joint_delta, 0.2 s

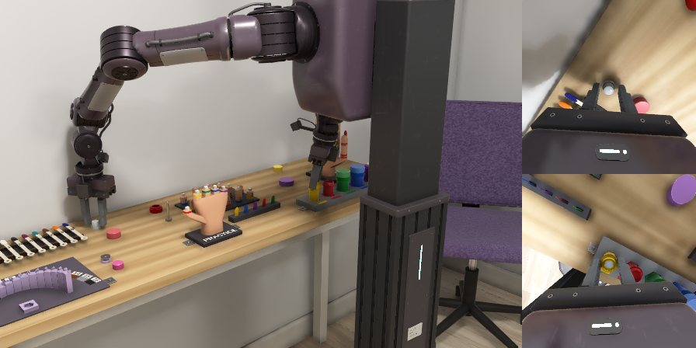R joints 78 29 -117 128 -62 -38 144, 270 -60 829, 15 12 -98, 63 -78 0, 31. L joints 82 60 -121 65 -53 11 52, 473 503 783, 0 0 -100, -74 -67 0, 34. Torso joints 761. Base. Camera -920 921 1364, 79 -53 -31, -56 -83 -1

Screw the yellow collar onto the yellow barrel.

R499500500500501500499494 L500501500501500500500500 B500500500
